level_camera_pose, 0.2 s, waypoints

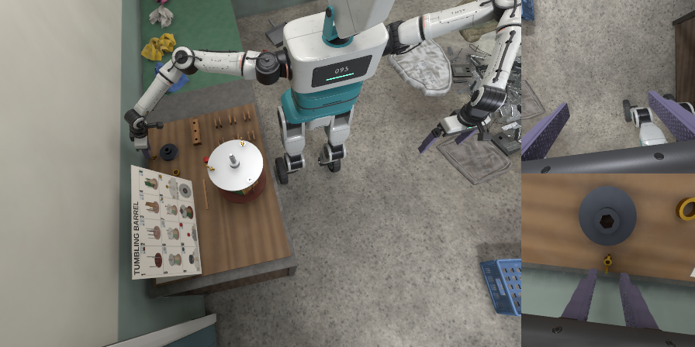R -643 1083 604, -27 96 -5, 18 0 -98, 37. L 573 923 489, 0 100 0, -98 0 -21, 128. Base. Camera 1163, -9 91 40, 100 10 0
R339771401473596495518500402037 L643731372500600500402500479128 B500500500

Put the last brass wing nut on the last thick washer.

R339773401473596495518500402037
